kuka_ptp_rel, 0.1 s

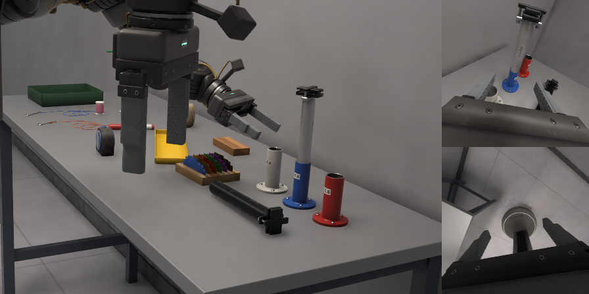R joints 142 -2 -133 109 -33 36 -160, 454 -44 300, 0 0 -100, 0 -100 0, 110. L joints 18 96 -82 75 45 30 100, 418 720 149, 88 -25 -40, -27 -96 0, 82. Torso joints 741. Base. Camera 685 -666 478, -24 93 -26, 96 27 6

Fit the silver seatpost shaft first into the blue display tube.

END
